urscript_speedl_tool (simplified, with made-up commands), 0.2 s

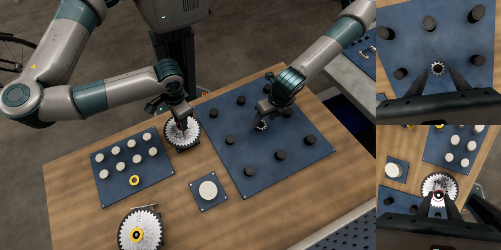R -67 648 315, 3 100 -5, -57 6 82, 39. L 274 736 358, 0 100 0, 92 0 39, 69. Base. Camera 799, -5 90 43, 100 6 0

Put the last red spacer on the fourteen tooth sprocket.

right: speedl(in_tool([0.001, 0.004, 0.025, 0.00, 0.00, 0.00]), a=5)
right: rq_move(254)
left: speedl(in_tool([0.000, 0.000, 0.045, 0.00, 0.00, 0.00]), a=5)
left: rq_move(118)
set_base([0.000, 0.000, 0.00])
